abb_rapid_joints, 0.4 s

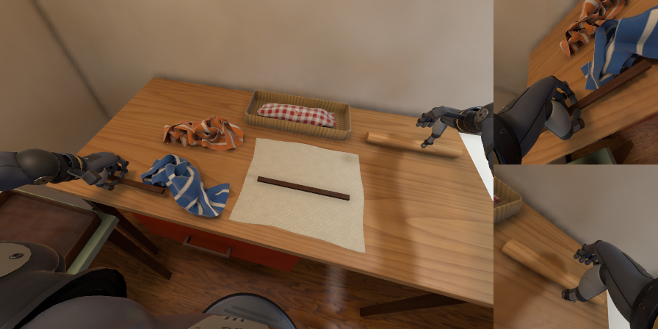R joints 59 35 -35 49 49 -51 -2, 760 -405 924, 16 1 -99, 99 1 16, 69, tips 15 5 125, 21 89 126, 4 89 125, -12 90 122, -27 91 108. L joints 43 106 -80 119 52 -19 42, 370 481 872, 0 0 -100, -100 1 0, 4, tips 18 -33 106, 19 -59 108, 7 -45 63, -11 -43 56, -22 -42 51. Torso joints 703. Base. Head 15 52. Camera 123 19 1408, 60 16 -79, 26 -97 0
T_ROB_R: MoveAbsJ [58.9,34.5,-34.7,48.9,49.2,-51.0,-2.1], vmax, fine, tool0;
T_ROB_R: g_MoveTo 69.2;
T_ROB_R: Set_thumb [15.1,4.7,124.8];
T_ROB_R: Set_index [21.1,89.0,125.7];
T_ROB_R: Set_middle [4.0,88.9,125.3];
T_ROB_R: Set_ring [-12.1,90.4,121.7];
T_ROB_R: Set_little [-27.4,91.4,108.4];
T_ROB_L: MoveAbsJ [42.8,105.6,-80.4,118.6,51.9,-19.3,42.1], vmax, fine, tool0;
T_ROB_L: g_MoveTo 4.3;
T_ROB_L: Set_thumb [18.1,-32.6,106.5];
T_ROB_L: Set_index [19.2,-59.1,108.3];
T_ROB_L: Set_middle [6.5,-44.7,62.9];
T_ROB_L: Set_ring [-10.5,-43.1,55.6];
T_ROB_L: Set_little [-22.2,-41.9,50.7];
Set_torso [703.4];
Set_base [0.0,0.0,0.0];
Set_head [14.9,52.0];

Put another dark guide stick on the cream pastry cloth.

T_ROB_R: MoveAbsJ [58.9,34.6,-34.7,48.9,49.2,-51.0,-2.1], vmax, fine, tool0;
T_ROB_R: g_MoveTo 69.7;
T_ROB_R: Set_thumb [15.3,4.4,124.8];
T_ROB_R: Set_index [21.1,89.2,125.7];
T_ROB_R: Set_middle [4.0,89.1,125.3];
T_ROB_R: Set_ring [-12.2,90.2,121.7];
T_ROB_R: Set_little [-27.4,91.5,108.6];
T_ROB_L: MoveAbsJ [47.4,106.7,-79.7,120.0,60.3,-23.6,34.8], vmax, fine, tool0;
T_ROB_L: g_MoveTo 0.0;
T_ROB_L: Set_thumb [18.4,-38.3,103.7];
T_ROB_L: Set_index [20.1,-51.2,104.2];
T_ROB_L: Set_middle [6.5,-44.7,62.8];
T_ROB_L: Set_ring [-10.8,-43.4,55.5];
T_ROB_L: Set_little [-21.8,-41.9,50.7];
